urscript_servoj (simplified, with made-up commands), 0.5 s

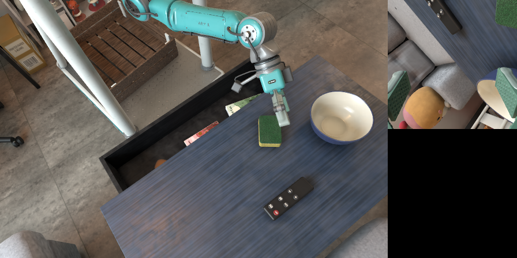R joints -9 0 103 -26 -62 -27, 889 5 706, 69 -28 -67, -38 66 -65, 96. Camera 1039 -356 1357, -41 24 -88, 69 71 -13
servoj([-0.1596, -0.0032, 1.8020, -0.4456, -1.0860, -0.4758])
rq_move(0)

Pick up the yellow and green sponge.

servoj([-0.2848, -0.0150, 1.7249, -0.6931, -1.1706, -1.0073])
